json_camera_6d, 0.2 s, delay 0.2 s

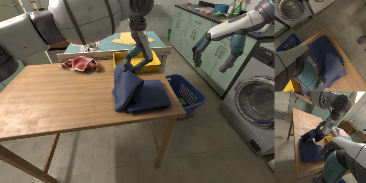R 262 -96 443, -1 75 67, -87 -34 37, 59, tips 21 18 153, 30 98 154, 6 98 155. L -32 -93 547, -58 67 46, -79 -34 -50, 1, tips 23 -38 153, 30 -60 154, 4 -59 154. Base. Head -10 42. Camera 466, 0 -74 -67
{"right": {"position": [0.262, -0.096, 0.443], "rotation": [-0.498, 0.575, -0.649, -0.867, -0.335, 0.368], "gripper": 0.059, "thumb": [0.021, 0.018, 0.153], "index": [0.030, 0.098, 0.154], "middle": [0.006, 0.098, 0.155]}, "left": {"position": [-0.032, -0.093, 0.547], "rotation": [0.178, 0.659, -0.731, -0.793, -0.344, -0.503], "gripper": 0.001, "thumb": [0.023, -0.038, 0.153], "index": [0.030, -0.060, 0.154], "middle": [0.004, -0.059, 0.154]}, "base": [0.000, 0.000, 0.000], "head": [-0.173, 0.731]}

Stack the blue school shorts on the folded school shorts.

{"right": {"position": [0.262, -0.096, 0.443], "rotation": [-0.498, 0.575, -0.649, -0.867, -0.336, 0.367], "gripper": 0.059, "thumb": [0.022, 0.018, 0.153], "index": [0.030, 0.097, 0.154], "middle": [0.006, 0.098, 0.155]}, "left": {"position": [-0.004, -0.088, 0.557], "rotation": [0.172, 0.662, -0.729, -0.777, -0.364, -0.514], "gripper": 0.000, "thumb": [0.026, -0.075, 0.139], "index": [0.028, -0.036, 0.142], "middle": [0.007, -0.048, 0.147]}, "base": [0.000, 0.000, 0.000], "head": [-0.174, 0.731]}
